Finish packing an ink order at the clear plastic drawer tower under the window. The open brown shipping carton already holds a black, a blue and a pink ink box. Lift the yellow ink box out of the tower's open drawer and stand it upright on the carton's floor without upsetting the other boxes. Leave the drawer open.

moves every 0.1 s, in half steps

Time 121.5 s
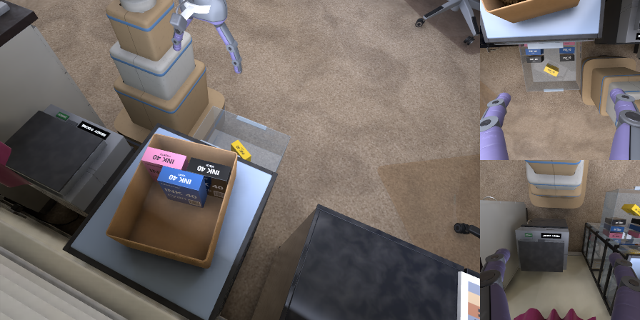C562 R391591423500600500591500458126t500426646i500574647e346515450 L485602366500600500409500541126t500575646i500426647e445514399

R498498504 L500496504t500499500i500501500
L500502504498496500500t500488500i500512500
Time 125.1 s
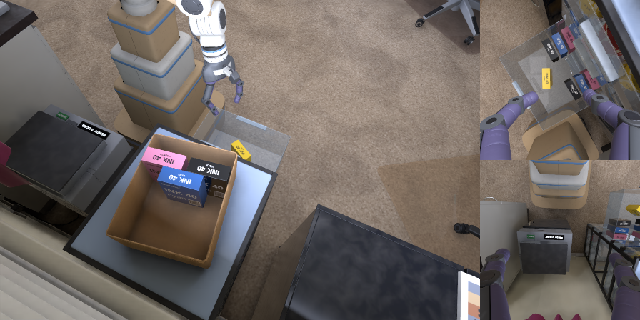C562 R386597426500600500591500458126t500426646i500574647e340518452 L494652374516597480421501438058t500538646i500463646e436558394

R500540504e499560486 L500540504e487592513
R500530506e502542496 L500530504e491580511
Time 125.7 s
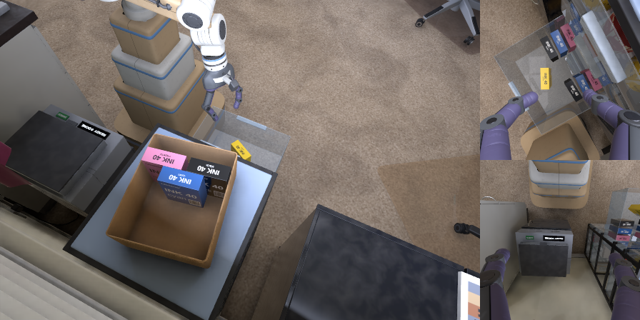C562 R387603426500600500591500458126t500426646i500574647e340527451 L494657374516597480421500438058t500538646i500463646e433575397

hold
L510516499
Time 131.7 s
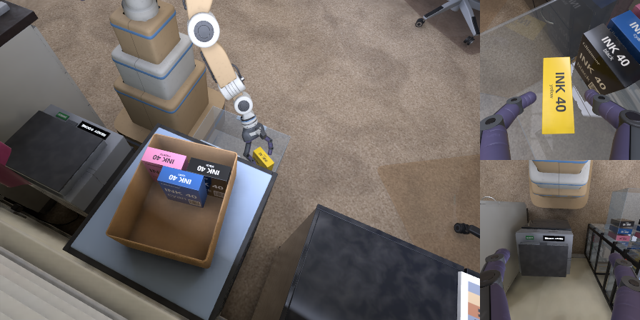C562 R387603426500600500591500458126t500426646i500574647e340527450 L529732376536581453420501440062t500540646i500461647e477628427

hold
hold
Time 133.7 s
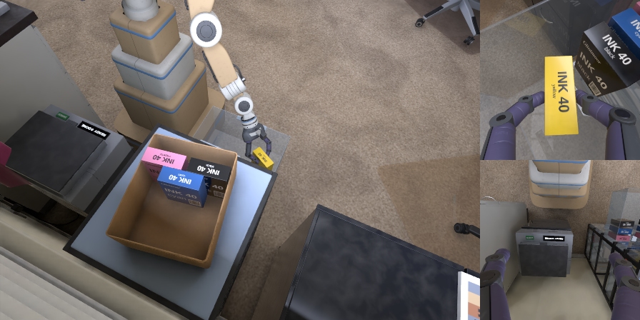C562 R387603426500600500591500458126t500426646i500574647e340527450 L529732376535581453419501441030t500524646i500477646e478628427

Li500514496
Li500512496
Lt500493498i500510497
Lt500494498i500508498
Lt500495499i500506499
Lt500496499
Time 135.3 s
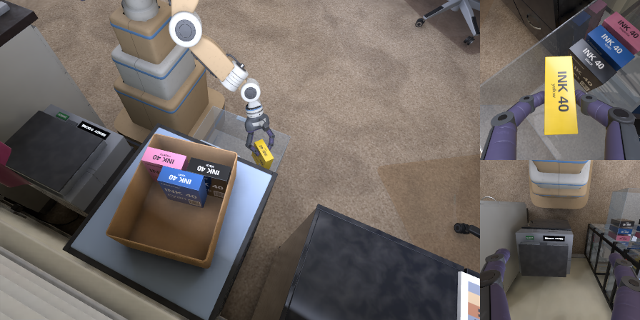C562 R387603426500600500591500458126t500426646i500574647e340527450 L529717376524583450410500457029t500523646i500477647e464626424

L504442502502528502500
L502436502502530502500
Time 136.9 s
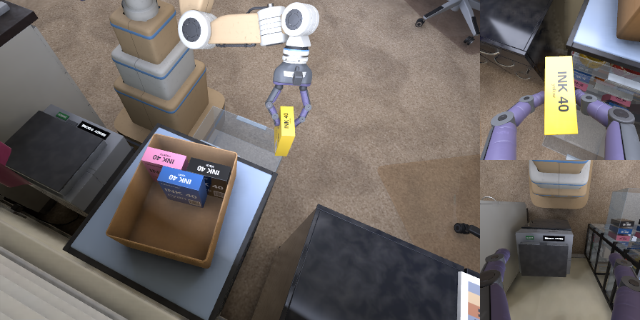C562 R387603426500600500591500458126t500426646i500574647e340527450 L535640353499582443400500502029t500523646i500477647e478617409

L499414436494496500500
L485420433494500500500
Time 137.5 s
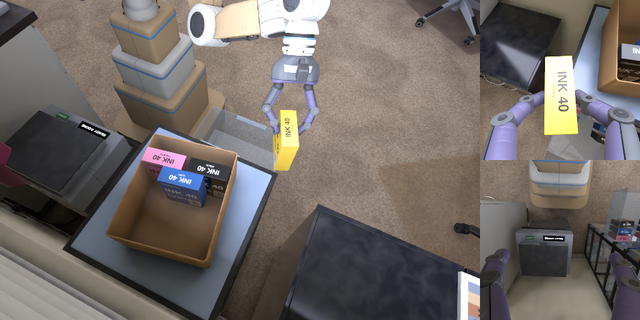C562 R387603426500600500591500458126t500426646i500574647e340527450 L528616329498580440400500503029t500523646i500477647e485607400

L441432437498508500500
L439436441498510500500
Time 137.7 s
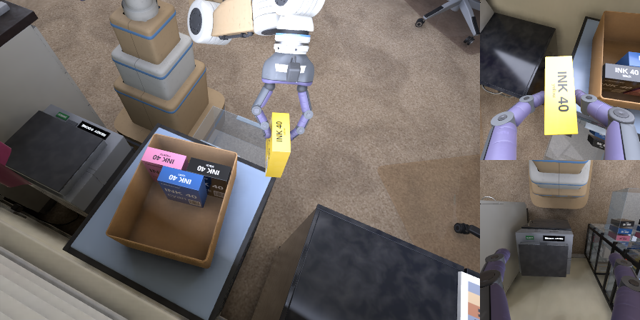C562 R387603426500600500591500458126t500426646i500574647e340527450 L521609322497580440400500506029t500523646i500477647e485602396

L434438443498510500500
L426442442500510502500
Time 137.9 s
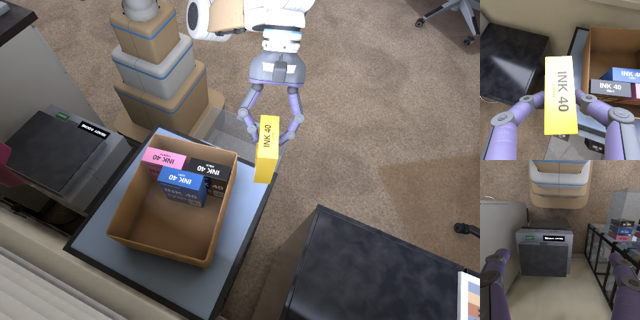C562 R387603426500600500591500458126t500426646i500574647e340527450 L514602315495580441400501510029t500523646i500477647e485597393

L422454448500508502500
L412462449500510500500
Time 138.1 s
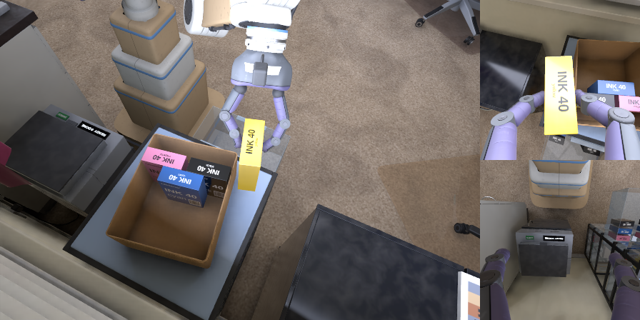C562 R387603426500600500591500458126t500426646i500574647e340527450 L506597309493581442401500513029t500523646i500477647e484591390

L405476454498510500500
L403488460498508502500
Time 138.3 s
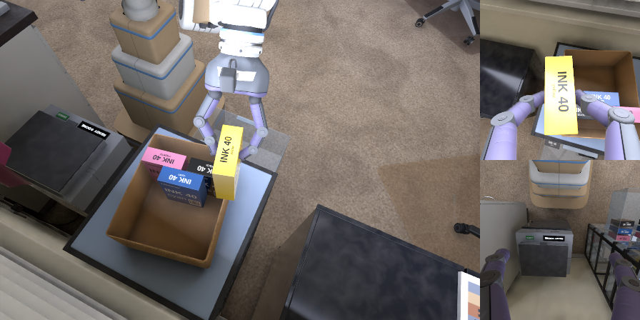C562 R386603426500600500591500458126t500426646i500574647e340527450 L496595303491581442401501516029t500523646i500477647e480588388

L401498462498508502500
L401504464498510500500
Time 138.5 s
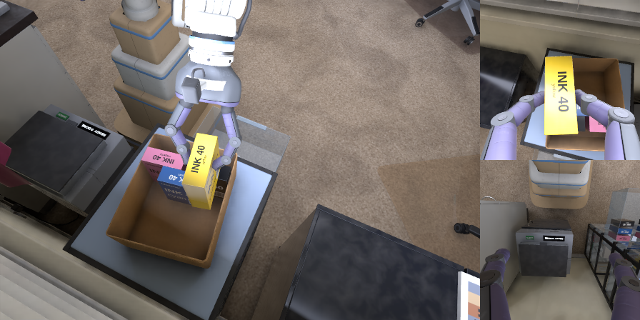C562 R386603426500600500591500458126t500426646i500574647e340527450 L485595299489581443402500518029t500523646i500477647e477585387

L404506470498508500500
L414506475498506502500
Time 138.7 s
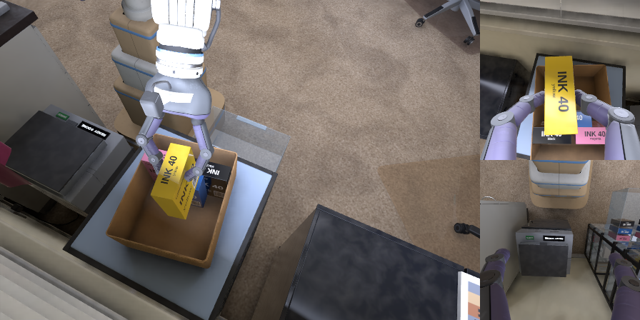C562 R387603426500600500591500458126t500426646i500574647e340527450 L475596295488582443402501521029t500523646i500477647e473583386

L429504482
L445502488498504502500
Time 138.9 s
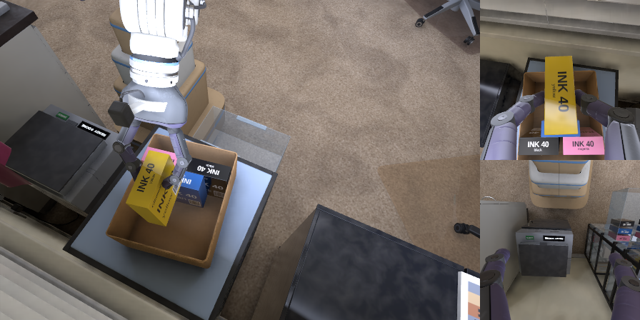C562 R386603426500600500591500458126t500426646i500574647e340527450 L467597292487581443403500523029t500523646i500477647e470581386

L464502493
hold
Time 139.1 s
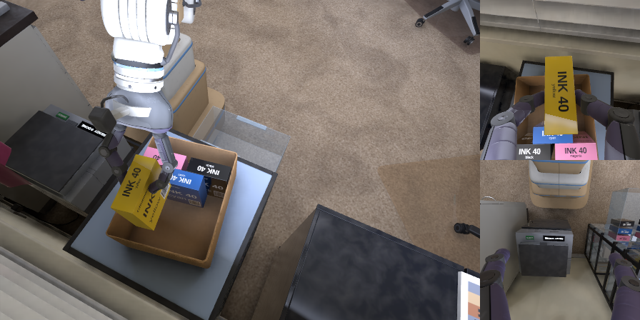C562 R386603426500600500591500458126t500426646i500574647e340527450 L463598291486581443403500524029t500523646i500477647e468580385

hold
hold
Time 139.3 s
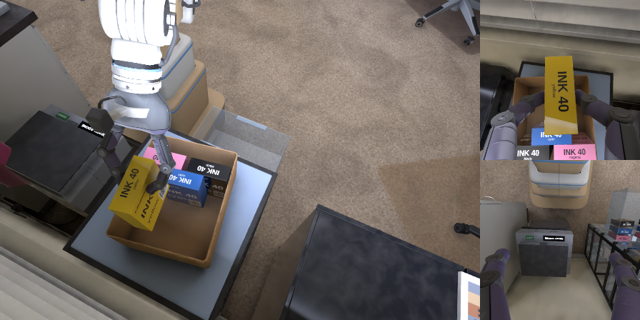C562 R387603426500600500591500458126t500426646i500574647e340527450 L463598291486581443403500524029t500523646i500477647e468580386

hold
hold
L498494506
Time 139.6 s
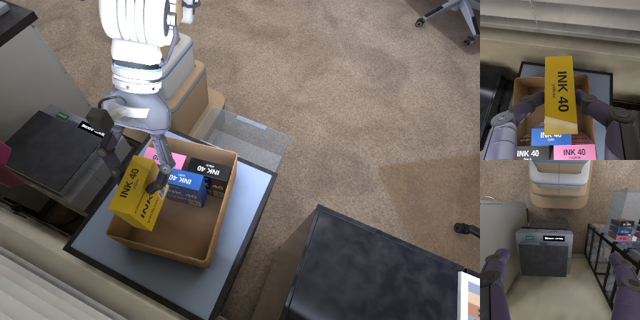C562 R387603426500600500591500458126t500426646i500574647e340527450 L463598291486581443403500524029t500523646i500477647e468580386

hold
hold
hold
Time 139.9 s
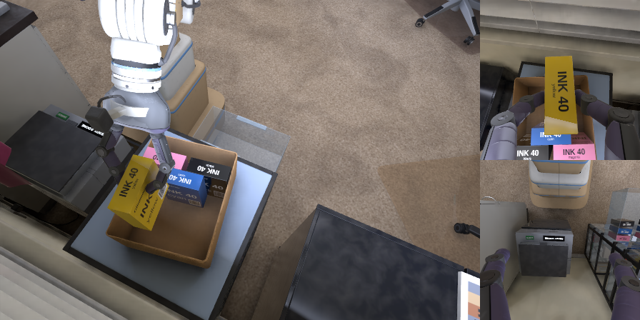C562 R387603426500600500591500458126t500426646i500574647e340527450 L462598291486581443403500524029t500523646i500477647e468580386

L498516504
L498540504
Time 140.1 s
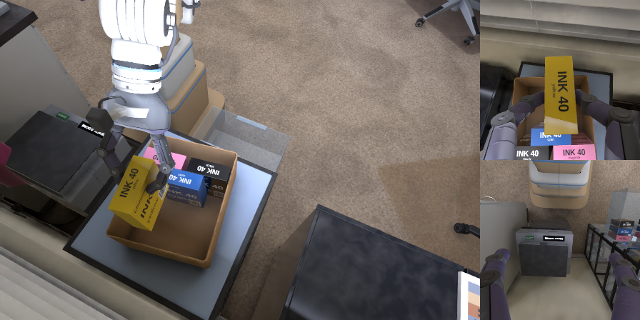C562 R387603426500600500591500458126t500426646i500574647e340527450 L462599291486581443403500524029t500523646i500477647e468581386

L500564506
L500576506
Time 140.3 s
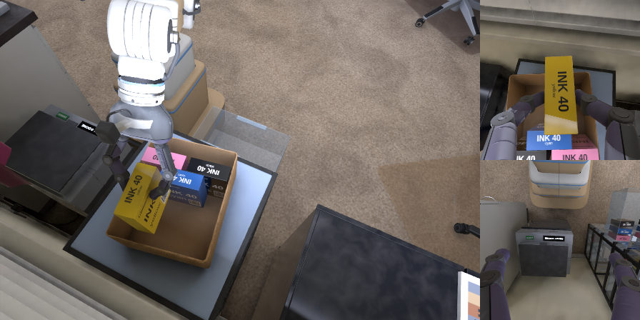C562 R387603426500600500591500458126t500426646i500574647e340527450 L462606291486581443403500524029t500523646i500477647e468586387

L500580506e509538515
L500574504e509532513
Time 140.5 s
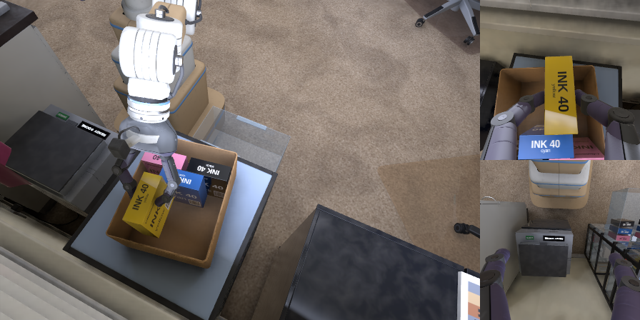C562 R387603426500600500591500458126t500426646i500574647e340527450 L462616291486581443403500524029t500523646i500477647e468590389

L500564504e505524510
L498552506
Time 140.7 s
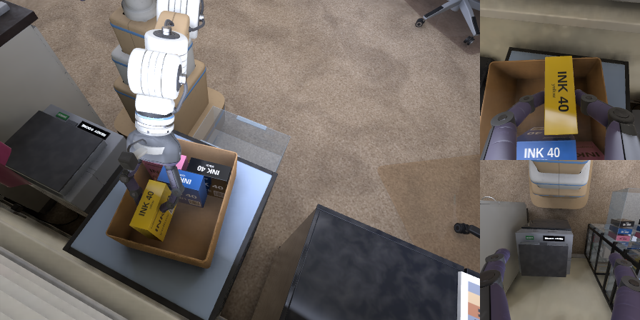C562 R387603426500600500591500458126t500426646i500574647e340527451 L462624291486581443403500524029t500523646i500477647e469594390

L498540506
L500530504
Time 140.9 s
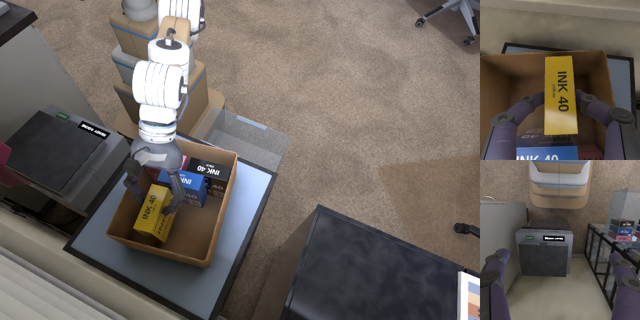C562 R387603426500600500591500458126t500426646i500574647e340527451 L462629291486581443403500524029t500523646i500477647e469596391

L500518504
L500508504
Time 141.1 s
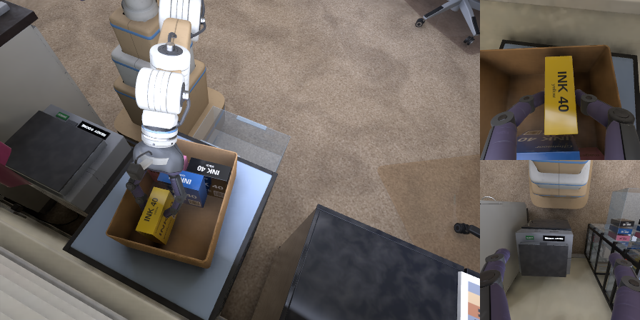C562 R387603426500600500591500458126t500426646i500574647e340527451 L462632291486581443403500524029t500523646i500477647e469596392

L500502504
hold
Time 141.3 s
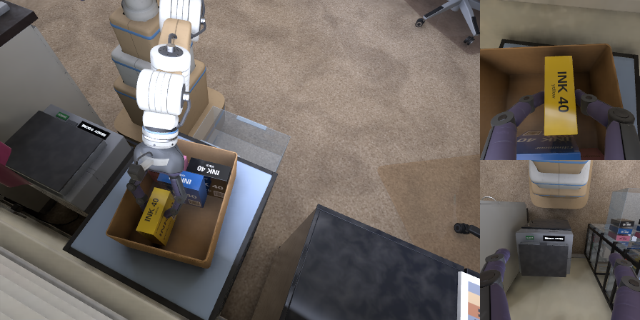C562 R387603426500600500591500458126t500426646i500574647e340527450 L462632291486581443403500524029t500523646i500477646e469596392

hold
Lt500492498i500512497
Lt500497499i500504499
Lt500501500i500499500
Lt500503500i500497500
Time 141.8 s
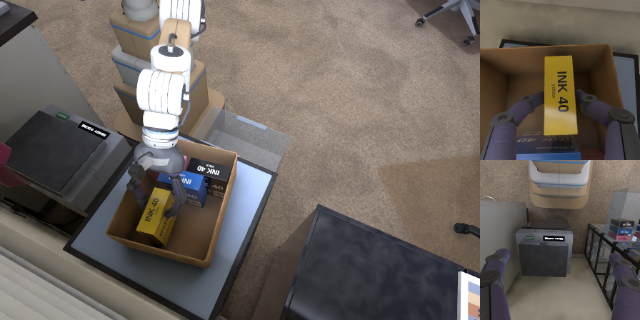C562 R387603426500600500591500458126t500426646i500574647e340527450 L462632291486581443403500524031t500524646i500476647e469596392

Lt500505500i500495500
Lt500507500i500493500
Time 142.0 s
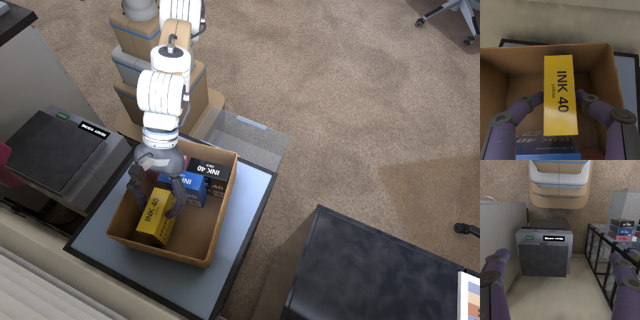C562 R387603426500600500591500458126t500426646i500574647e340527450 L462633291486581443403500524035t500526646i500474647e469596392

Lt500505500
Li500497500
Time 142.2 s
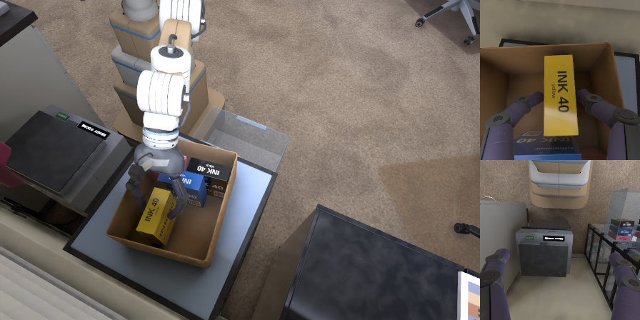C562 R387603426500600500591500458126t500426646i500574647e340527451 L462633291486581443403500524044t500531646i500470647e469596392

L498492506t500505500i500495500
L499480508t500513500i500487500
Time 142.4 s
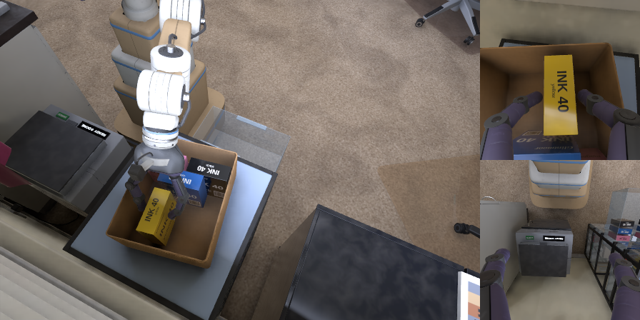C562 R387603426500600500591500458126t500426646i500574647e340527451 L462632291486581443403500524046t500532646i500469647e469597392

L501464512
L503444518
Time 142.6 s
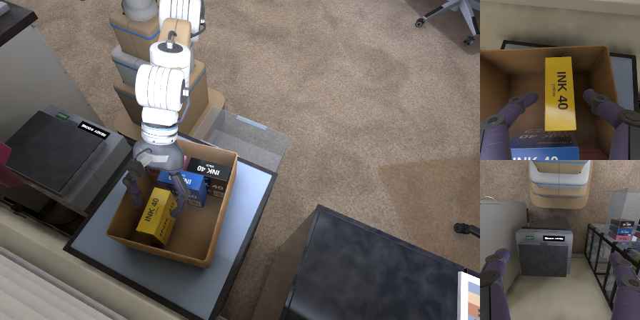C562 R387603426500600500591500458126t500426646i500574647e340527451 L463629292486581443403500524064t500541646i500460647e469597392

L504426522
L506410529
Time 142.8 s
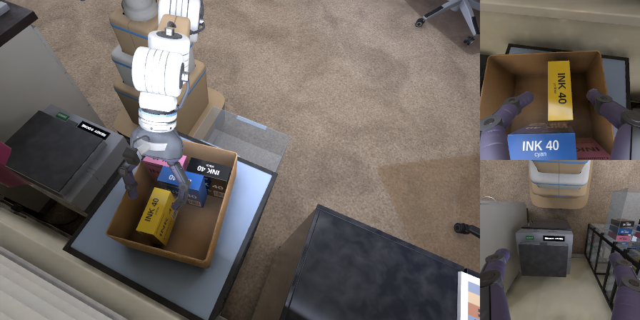C562 R387603426500600500591500458126t500426646i500574647e340527451 L463621294486581443403500524070t500544646i500457647e468597392

L507406533
L507418533
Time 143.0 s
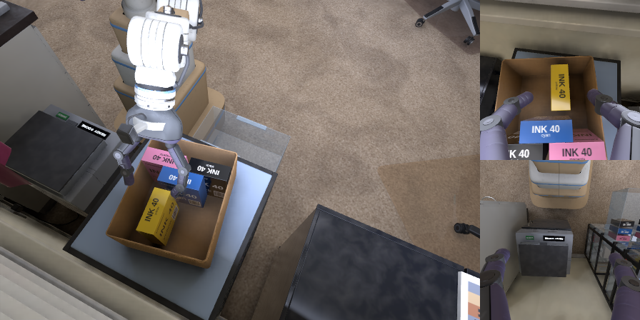C562 R387603426500600500591500458126t500426646i500574647e340527451 L464611297486581443403500524071t500544646i500457647e468596392

L506440529
L503466516
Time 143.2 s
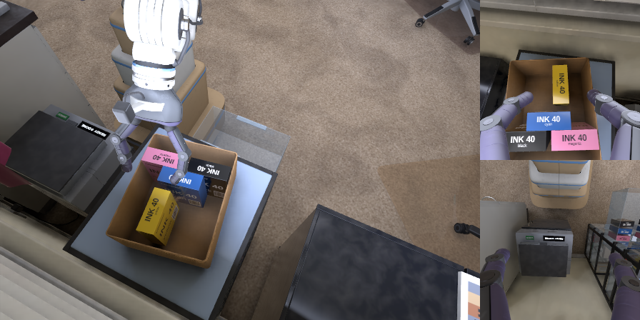C562 R387603426500600500591500458126t500426646i500574647e340527450 L465605300486581443403500524071t500544646i500457647e468595391

L499486508
hold
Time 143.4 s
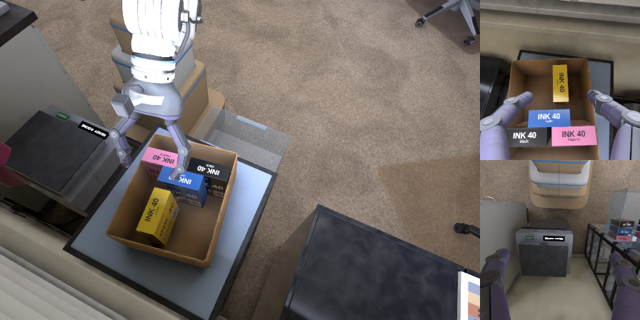C562 R387603426500600500591500458126t500426646i500574647e340527450 L465604301486581443403500524071t500544646i500457647e468594391

hold
hold
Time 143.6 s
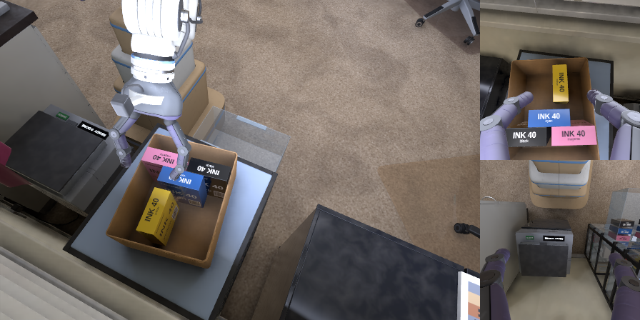C562 R387603426500600500591500458126t500426646i500574647e340527450 L465604301486581443403500524071t500544646i500457647e468594391

hold
hold
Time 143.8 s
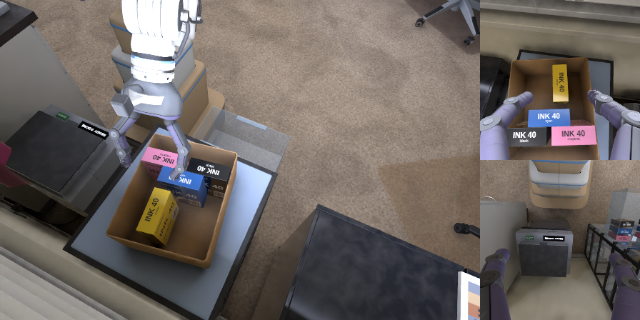C562 R387603426500600500591500458126t500426646i500574647e340527450 L465604301486581443403500524071t500544646i500457647e467594391

hold
hold
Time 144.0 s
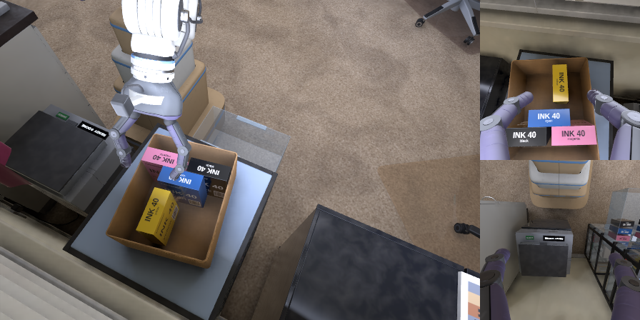C562 R387603426500600500591500458126t500426646i500574647e340527451 L465604301486581443403500524071t500544646i500457647e468594391

hold
hold
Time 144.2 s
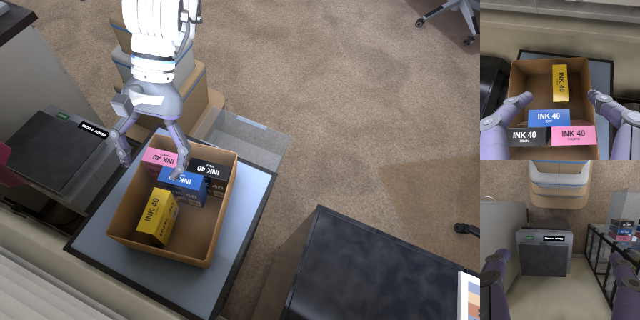C562 R387603426500600500591500458126t500426646i500574647e340527451 L465604301486581443403500524071t500544646i500457647e468594391

done
